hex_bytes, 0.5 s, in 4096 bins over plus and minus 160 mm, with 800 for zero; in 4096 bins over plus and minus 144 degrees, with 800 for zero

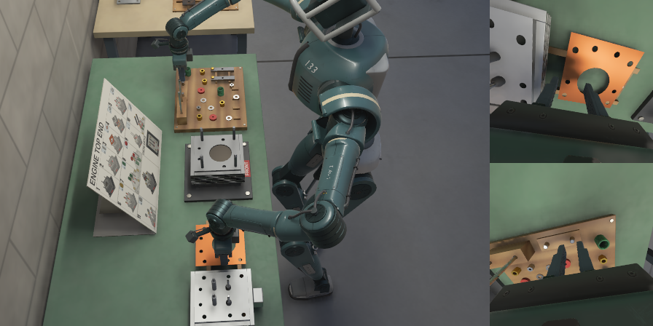R -222 1326 1456, 0 100 0, -6 0 100, 22. L -51 1346 732, 1 100 1, -6 -1 100, 49. Base. Camera 1382, 1 79 62, 100 -1 0

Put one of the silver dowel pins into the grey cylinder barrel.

80C81E8C8800800800CD48008008007FF8038008D4800800800
